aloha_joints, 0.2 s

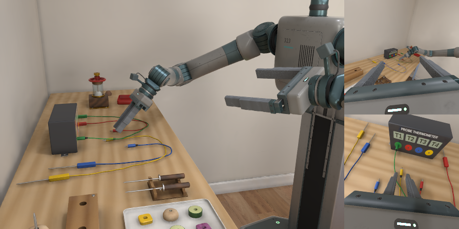R joints 52 43 -56 106 -149 80 -122, 743 -285 52, 66 -7 -75, -11 -99 0, 30. L joints 30 57 -7 106 -52 63 -29, 585 281 322, 30 -95 -12, -89 -33 33, 128. Torso joints 722. Base. Camera 1095 909 509, -42 -85 -31, -90 44 0
[0.532, 0.994, -0.120, 1.848, -0.909, 1.104, -0.511, 1.00, 0.914, 0.752, -0.983, 1.854, -2.609, 1.388, -2.125, 0.23, 0.722, 0.000, 0.000, 0.000]

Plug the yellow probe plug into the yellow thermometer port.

[0.532, 0.994, -0.120, 1.848, -0.909, 1.104, -0.511, 1.00, 0.911, 0.750, -0.985, 1.846, -2.615, 1.378, -2.125, 0.23, 0.722, 0.000, 0.000, 0.000]
